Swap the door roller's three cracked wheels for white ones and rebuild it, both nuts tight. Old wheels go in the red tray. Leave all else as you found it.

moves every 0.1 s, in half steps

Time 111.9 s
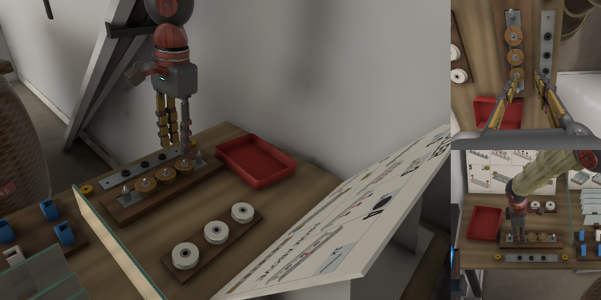C534 R478585382500600501429500571043e413433378

R529504466
R512502484
hold
hold
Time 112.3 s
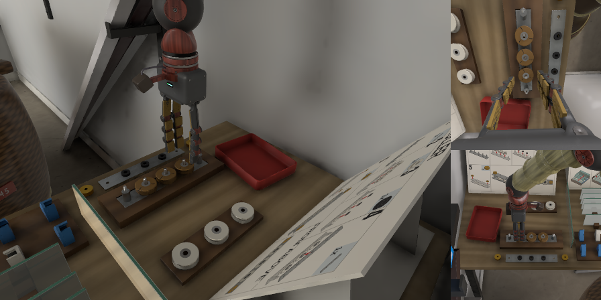C534 R482586377500600500429500571056e416435376

hold
R498518500
R498538500
R496542499
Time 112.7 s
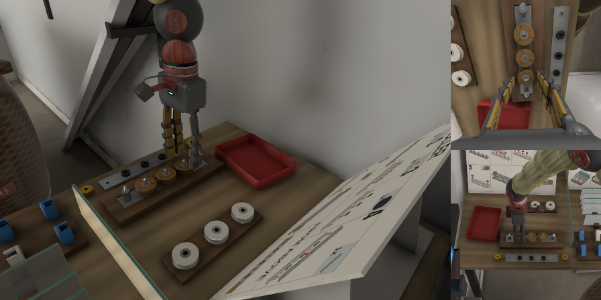C534 R482592377500600500429500571056e418438376

R498530500
R496514499
hold
hold
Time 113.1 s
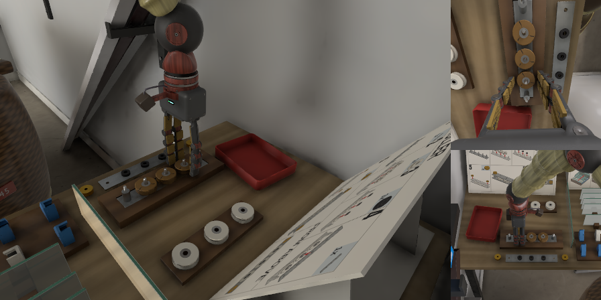C534 R482595377500600500429500571056e420440376

R496496499500500500476
hold
hold
hold
R498496500
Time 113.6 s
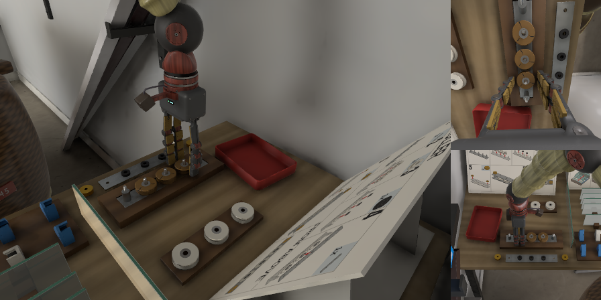C534 R482595377500600500429500571054e420440376

hold
hold
hold
hold
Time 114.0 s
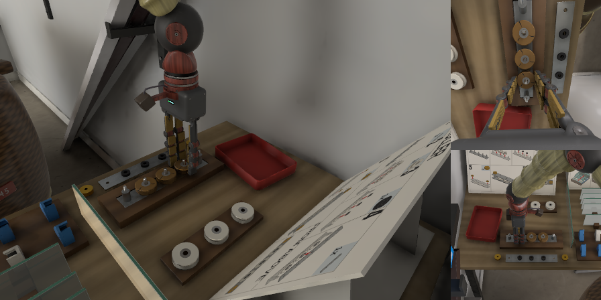C534 R482595377500600500429500571042e420440376

hold
hold
hold
R498480500
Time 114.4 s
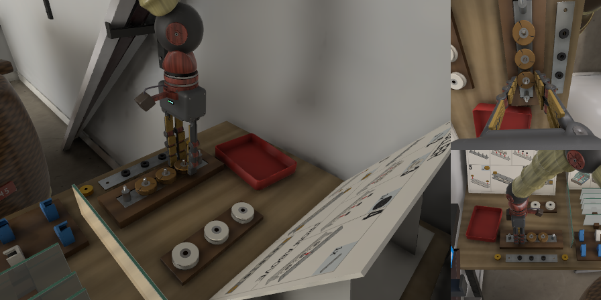C534 R482595377500600500429500571041e420440376

R498462500
R498444500
R500440500
R529452501500504500500
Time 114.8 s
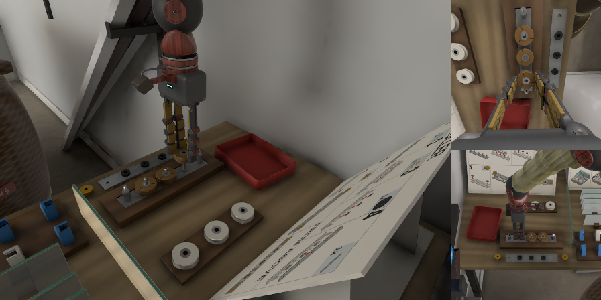C534 R482585377500600500429500571041e415435376

R561472505500508500500
R585490506500510502500
R593498508500510500500
R595496509500510498500
